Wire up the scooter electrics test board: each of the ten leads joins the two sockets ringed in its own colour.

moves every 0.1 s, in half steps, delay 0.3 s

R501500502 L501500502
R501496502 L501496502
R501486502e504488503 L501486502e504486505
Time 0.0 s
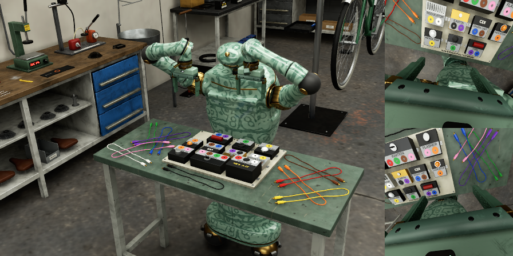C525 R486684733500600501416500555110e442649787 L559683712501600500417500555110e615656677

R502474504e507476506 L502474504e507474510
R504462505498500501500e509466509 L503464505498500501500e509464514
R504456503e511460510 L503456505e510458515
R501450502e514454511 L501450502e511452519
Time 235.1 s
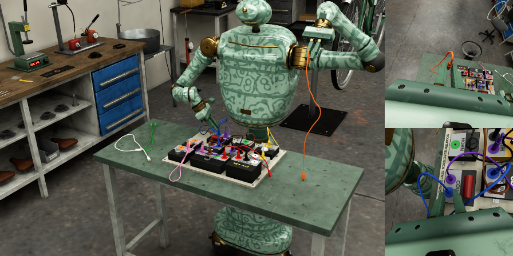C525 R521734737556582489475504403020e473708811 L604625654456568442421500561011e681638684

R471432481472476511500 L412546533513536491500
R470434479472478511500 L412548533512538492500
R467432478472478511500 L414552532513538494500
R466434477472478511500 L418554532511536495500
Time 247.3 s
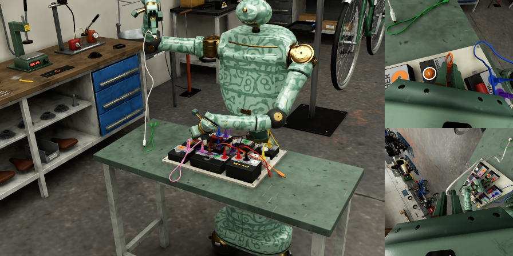C525 R454615738509565424492576564011e444642817 L495738726466568566589500545011e585703694

hold
L503516501
L503506501
L503502501
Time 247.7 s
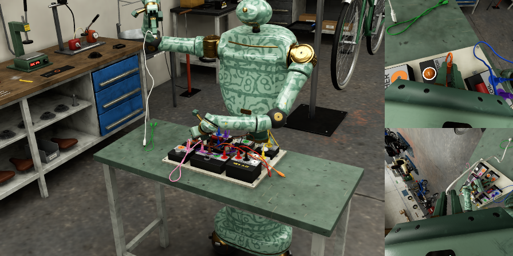C525 R454615739509564424492576564011e444642817 L495738726466567567589501545011e585703694

L501498502
hold
hold
L500498500500500500510
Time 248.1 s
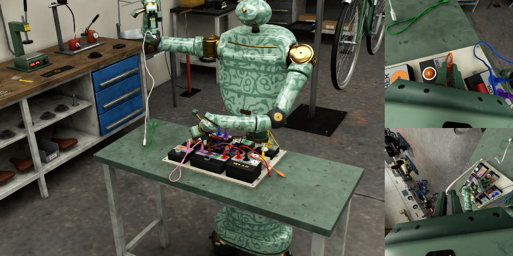C525 R453615738509565424492576564011e444642817 L495738726467568565589500545011e585703694

L502498499500500500509
R504500500 L502496499
R516502492499496503500 L506484494
R531506485500490507500 L510468486499500498500
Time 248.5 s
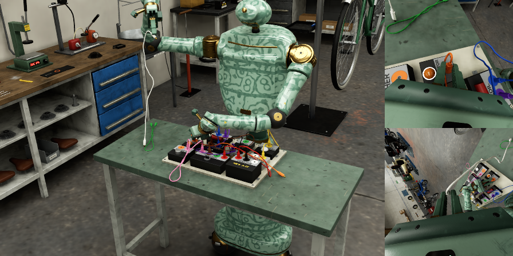C525 R453615738509564424492576564011e444642817 L495738726467569565589500545021e585702694

R549514476500486512500 L521450477494498494500
R564522466500480514500 L530436469489496490520
R578534459499476517500 L543428460482494483500
R583542456498474518500 L555430452476492477500
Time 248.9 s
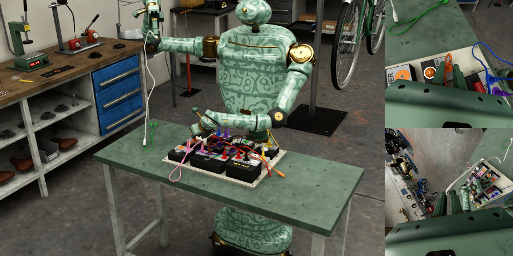C525 R456616737510565424489576564011e444642815 L496735725467569565589500545020e586701692

R588550455499472520500 L566434448473492472500
R586556456499470520500e498522442 L573442448473492472500
R584562457500470522500e499528439 L581448445473492472500
R582564457500470522500 L586454445473490472500
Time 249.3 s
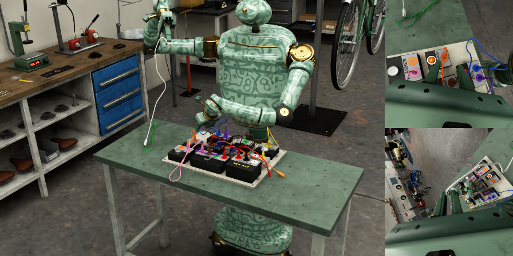C525 R472623728514566426469574560011e443644807 L504721716473580553587497550040e590692680

R578564459499470520500 L589460442472490471500
R576568463499470520500 L592464443472492471500e537420462
R576572463499472520500 L594468444472492471500
R573572462499472520500 L594472444473492472500
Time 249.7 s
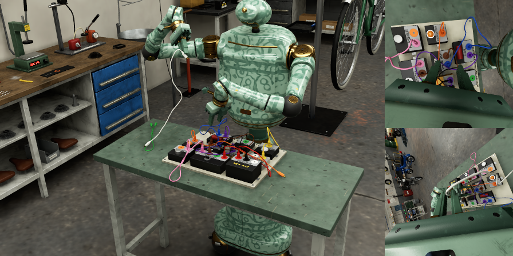C525 R489636719519568429446568550011e443649795 L520710704486593534582491557040e596675667

R571576463500472522500 L598476441470490472500
R570576464498472523500 L599480443472490471500
R568578465497470521500e525530439 L600482445472490471500e548438493
R566578466499470520500e528532441 L600484445473490472500
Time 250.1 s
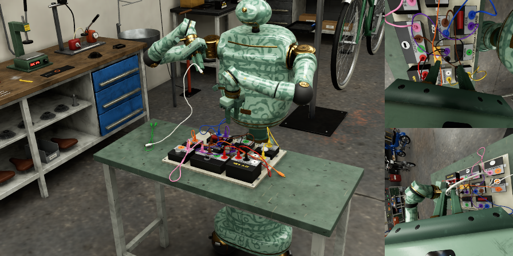C525 R506651710524570433427558536011e445654782 L540703692503599513576489564040e605659659

R565582465500472522500e531528442 L601488442470490472500
R565582465500472522500e533526445 L601490442470490472500
R562584467500472522500e536528448 L602494444472490471500
R559586466499472520500 L600496445472490471500e542444506
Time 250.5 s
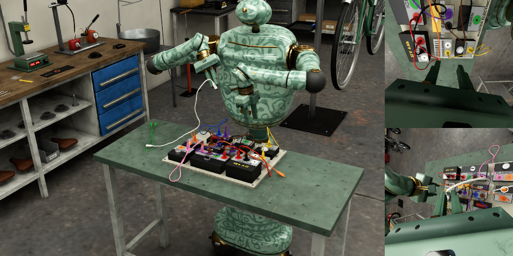C525 R520668703527574438413546518011e450659770 L560699680522597493569489572040e616646657

R558586467497472521500 L600498445470490472500
R556588469498472523500e536504453 L598498446470490472500e534454512
R556590469500472522500e536488453 L592502447474492474500e531468511
R554592470500472522500e539486451 L584504453476492478500e526482507
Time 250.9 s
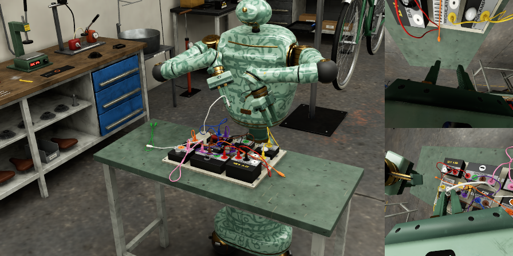C525 R534686696527578443405532498011e458665758 L581698668541588476562493578040e626635658

R550592470499472520500e544488450 L566506462480494480500e518494502
R545592471499474520500e549488451 L548506471485494484500
R540588474499474520500e552492455 L527502483
R537584476499476520500e554496458
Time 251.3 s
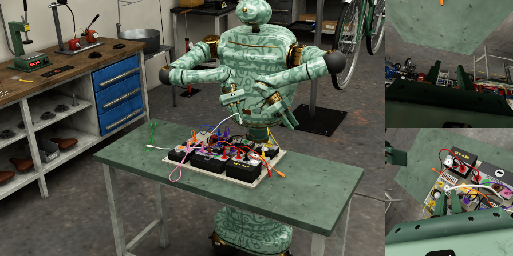C525 R547705689526581448404516477011e466665748 L601698657557573463556498583040e633629660

R529572482499484513500e547504470
R521558484500492507500e537512481
R512542490e525518491
R508528495
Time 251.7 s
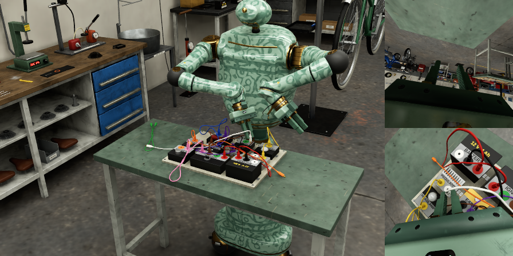C525 R557724684524585452409503458011e477664738 L607699653563566460554500584040e635629660

R505514497
R503506498
hold
R500500500
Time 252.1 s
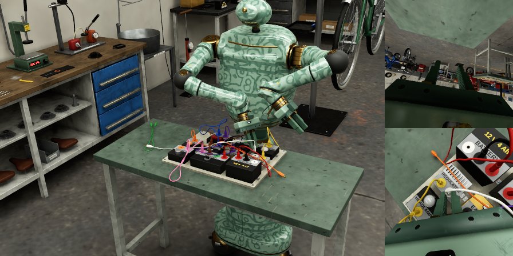C525 R560734682523585453411500455011e483667735 L607699653563566460554500584040e635629660

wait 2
R499502498
R499504498
R499510498
R500514500
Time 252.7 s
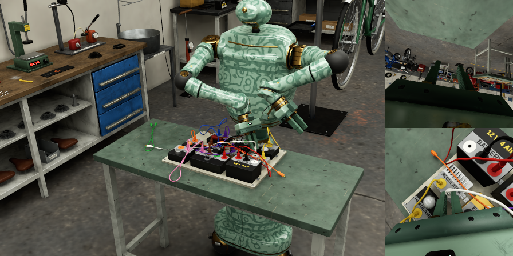C525 R561735681523585453411500455011e484668735 L607699653563566460554500584040e635629660

R500514500
R501514502
hold
hold
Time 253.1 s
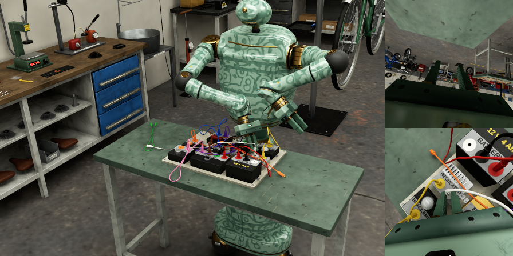C525 R561737681523585453411500455011e484669735 L607699653563566460554500584040e635629660

hold
hold
R498514501
R498520501
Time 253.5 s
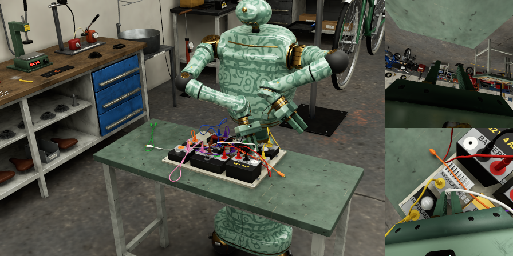C525 R561738681524585453411500455011e485670735 L607699653563566460554500584040e635629660

R498522501
R500520500
R498518501
R498520501
hold
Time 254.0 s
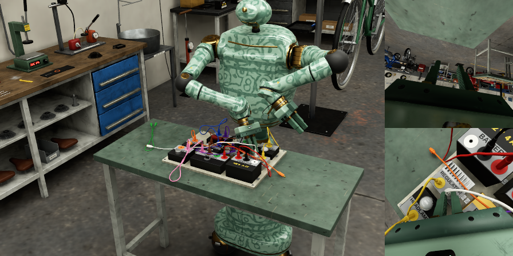C525 R561739681524584452411500455011e485671736 L607699653563566460554500584040e635629660

R498518501504500502500
R498510501
R498506501
R498500501
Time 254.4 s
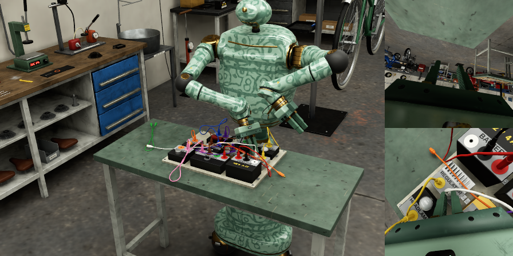C525 R561740681524584452411500455011e485671736 L607699653563566460554500584040e635629660

R498498501
R498496501
hold
hold
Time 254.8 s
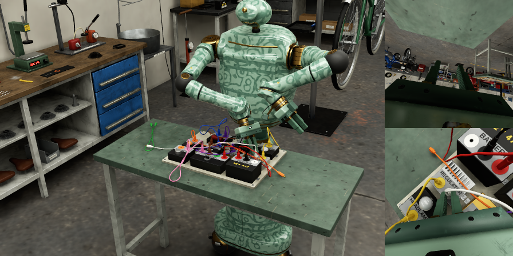C525 R561740681524585453411500455011e485671736 L607699653563566460554500584040e635629660

R498496501500500500510
R498496501500500500509
hold
R501500502
R499492503
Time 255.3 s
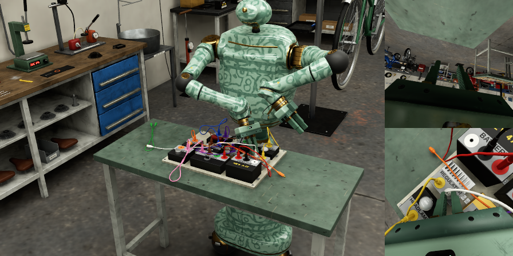C525 R561740681524585453411500455022e485670735 L607699653563566460554500584040e635629660

R496476505
R490462507500504500500
R483454511502512499500
R479458511506522498500
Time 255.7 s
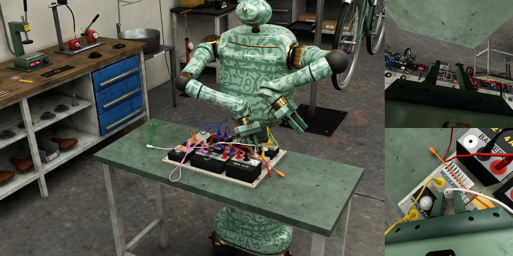C525 R561738681523585453411500455020e484670735 L607699653563566460554500584040e635629660

R477466508508530497500
R478472507507536496500
R477474508505538497500e496494500
R475476509505540497520e498484497
